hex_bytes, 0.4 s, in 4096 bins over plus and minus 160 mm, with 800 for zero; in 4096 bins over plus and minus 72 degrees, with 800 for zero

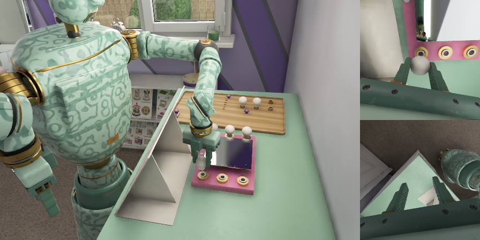R -305 418 370, 0 100 0, -72 0 69, 53. L 33 598 671, -1 100 -1, 87 0 -49, 38. Base. Camera 700, -4 54 84, 100 7 0

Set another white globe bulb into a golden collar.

80080080080080080084381581E8BC800800800BF0800800800
